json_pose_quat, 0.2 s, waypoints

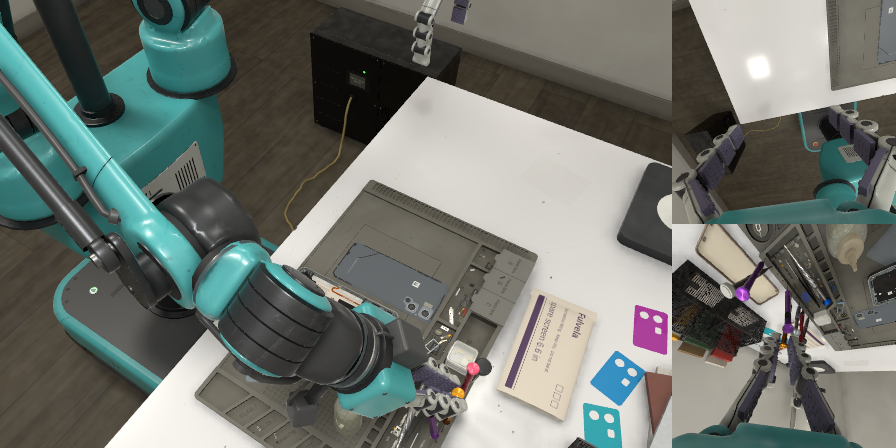R 729 -181 135, 47 41 -78, -67 74 -1, 13. L 482 288 201, 0 0 -100, 0 -100 0, 116. Camera 761 -431 704, -34 52 -78, 84 54 -1
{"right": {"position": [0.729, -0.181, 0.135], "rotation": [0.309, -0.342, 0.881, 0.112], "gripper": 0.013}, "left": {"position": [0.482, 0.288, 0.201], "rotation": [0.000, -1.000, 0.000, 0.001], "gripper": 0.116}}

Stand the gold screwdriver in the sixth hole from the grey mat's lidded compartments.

{"right": {"position": [0.729, -0.181, 0.133], "gripper": 0.000}, "left": {"rotation": [-0.001, -1.000, 0.000, 0.001]}}
